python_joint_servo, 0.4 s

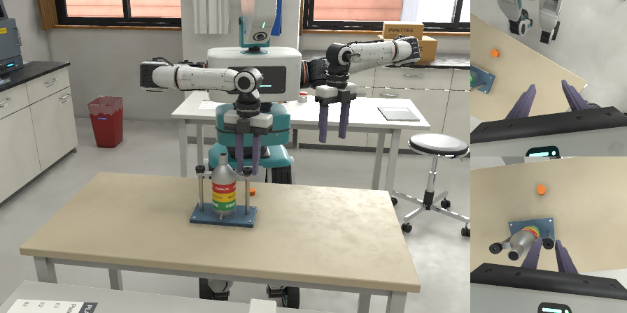R joints 103 20 -94 84 -78 92 -88, 492 -66 163, 0 0 -100, 47 88 1, 35. L joints 125 55 -105 124 114 -92 91, 349 220 203, 0 0 -100, -42 91 0, 69. Torso joints 315. Base. Camera 1684 -201 693, -92 8 -38, 8 100 0
right.servo_j([1.798, 0.347, -1.633, 1.461, -1.360, 1.605, -1.542])
right.gripper.move(0.035)
left.servo_j([2.178, 0.968, -1.825, 2.158, 1.989, -1.601, 1.583])
left.gripper.move(0.069)
torso.move(0.315)
base.move(0.000, 0.000, 0.000)

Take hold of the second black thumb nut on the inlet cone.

right.servo_j([1.756, 0.345, -1.573, 1.458, -1.405, 1.649, -2.410])
